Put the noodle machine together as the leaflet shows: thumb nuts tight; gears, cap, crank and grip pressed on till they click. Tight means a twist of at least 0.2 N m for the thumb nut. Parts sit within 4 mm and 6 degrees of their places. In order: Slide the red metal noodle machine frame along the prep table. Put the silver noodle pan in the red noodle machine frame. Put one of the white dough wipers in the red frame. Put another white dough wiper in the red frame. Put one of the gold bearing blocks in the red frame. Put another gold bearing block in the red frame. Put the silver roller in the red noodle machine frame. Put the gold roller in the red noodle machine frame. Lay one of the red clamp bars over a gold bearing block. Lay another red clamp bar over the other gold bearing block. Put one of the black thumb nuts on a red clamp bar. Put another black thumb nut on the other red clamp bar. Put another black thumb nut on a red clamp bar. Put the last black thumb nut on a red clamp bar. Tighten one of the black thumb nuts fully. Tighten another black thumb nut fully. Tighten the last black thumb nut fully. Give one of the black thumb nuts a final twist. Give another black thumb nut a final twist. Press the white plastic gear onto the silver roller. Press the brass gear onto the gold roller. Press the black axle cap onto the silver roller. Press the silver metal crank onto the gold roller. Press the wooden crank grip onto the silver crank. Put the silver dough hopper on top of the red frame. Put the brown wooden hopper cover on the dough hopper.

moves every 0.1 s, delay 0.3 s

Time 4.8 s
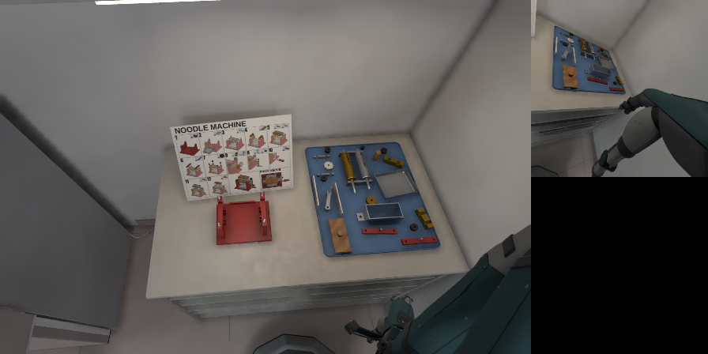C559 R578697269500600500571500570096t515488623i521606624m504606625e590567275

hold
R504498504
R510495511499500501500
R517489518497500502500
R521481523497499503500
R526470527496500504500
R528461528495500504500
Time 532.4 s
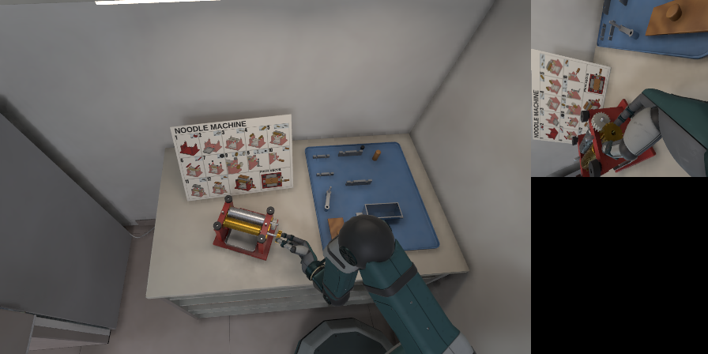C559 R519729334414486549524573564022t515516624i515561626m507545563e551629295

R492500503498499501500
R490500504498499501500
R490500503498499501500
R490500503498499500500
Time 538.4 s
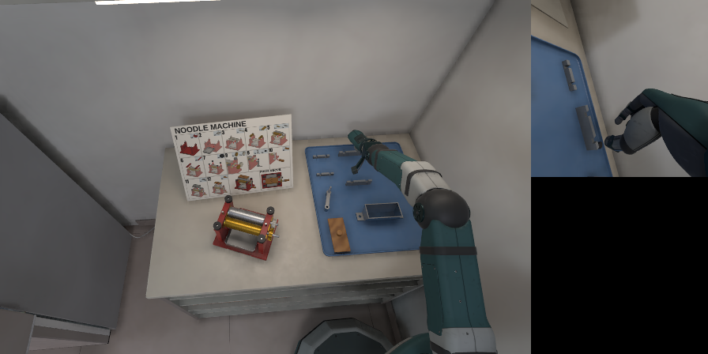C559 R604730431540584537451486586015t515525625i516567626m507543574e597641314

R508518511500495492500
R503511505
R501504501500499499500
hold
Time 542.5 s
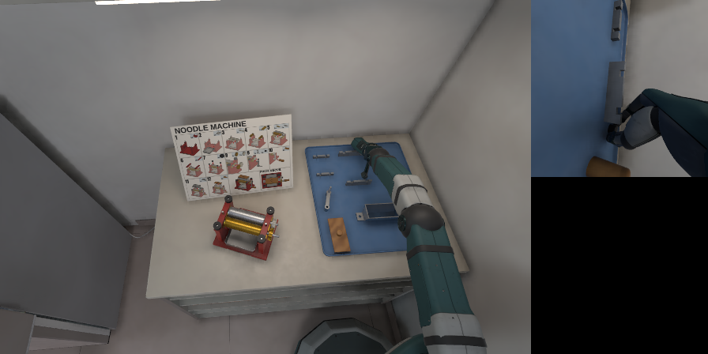C559 R615748439553574541439500580004t515533626i515560627m507543574e601666318

Rt502519493i503482493m500500497
Rt502519493i503481493m500500497
Rm500500497
Rt502513496i501486495m500500497
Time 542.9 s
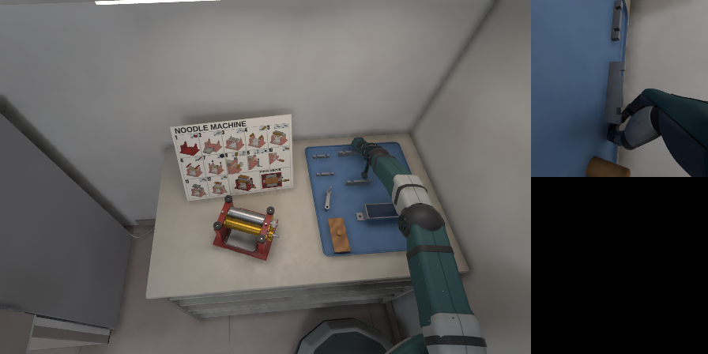C559 R615748439553574541439500580001t515535624i517559626m507544572e601666318

Rt502508498i500491497m500500497
Rm500500497
Rm500500497
R499498500m500500497
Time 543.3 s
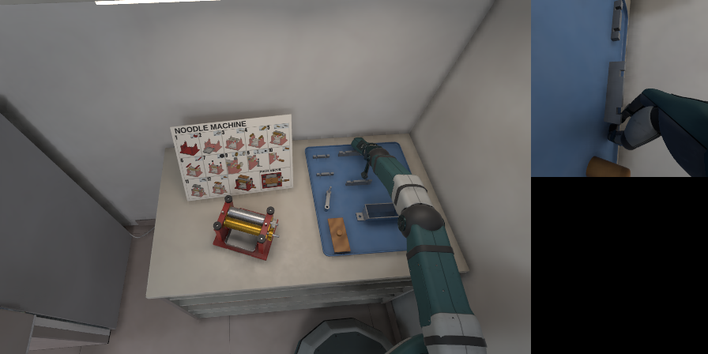C559 R615748439553574541439500580002t515535624i516559626m507544568e601666318

R496490498
R492481494500500501500m500501498
R484474489500503507500
R476472483500507513500
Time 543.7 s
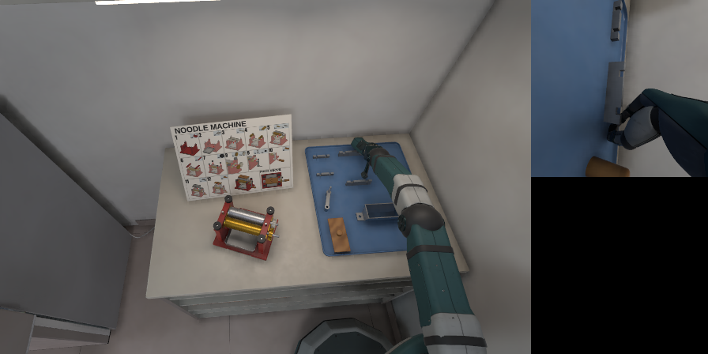C559 R614747438553574541439500579002t515534625i516559626m507544565e601664318

R464475475500510519500t502511497i502490497m500501499
R453480467499510522500t502513496i502488496
R447484461498510522500t502514495i502487495
R445487457498509522500t502516495i502485495
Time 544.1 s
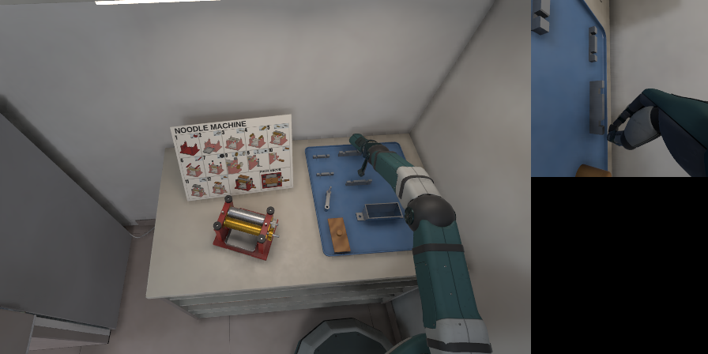C559 R604736431543582537447490584003t515534625i516559626m507545563e597646315

R446489454497509522500t503518494i503483494
R447491452497509522500t503519493i503482493
R449493449496509522500
R450494447495509522500i502481492
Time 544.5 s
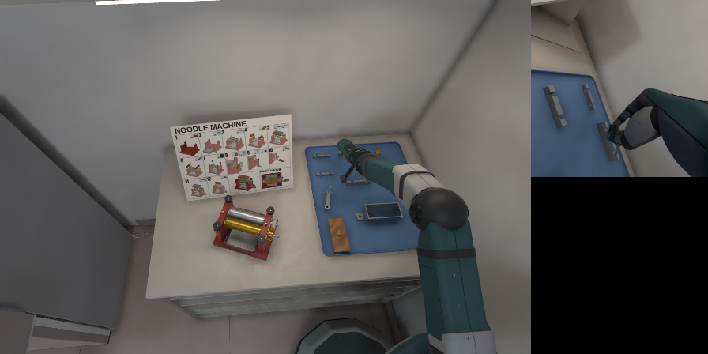C559 R579730411517594531466476591002t515535624i517559626m507546563e589628308

R452495445494509522500
R454496443494510522500
R457497441493510523500
R459498440492510523500
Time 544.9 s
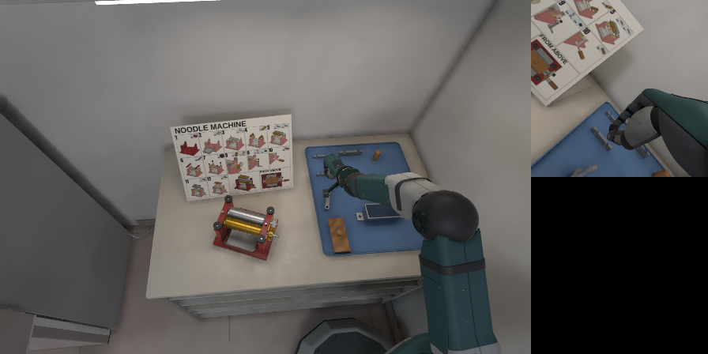C559 R558728389490597524487475596002t516535624i516558625m507546563e582615298

R461498439491510523500
R463499439490510523500
R466500442490510522500
R469501449489510521500
